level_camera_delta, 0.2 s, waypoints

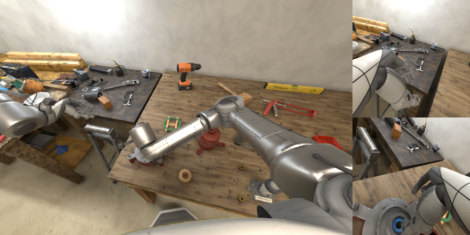R -168 590 352, 0 100 0, -31 0 95, 41, tips 12 11 130, 16 90 131, 7 47 80, -11 44 71. L -388 424 398, 54 77 35, 54 0 -84, 34, tips 14 -26 134, 26 -76 135, 7 -76 136, -11 -43 71. Base. Camera 689, 0 76 65, 100 0 0

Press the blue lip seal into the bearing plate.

R496511498500500500499t500501500i500500501m500500499r500500500 L500500500500500500501t500500500i500500500m500499499r500500499 B500500500
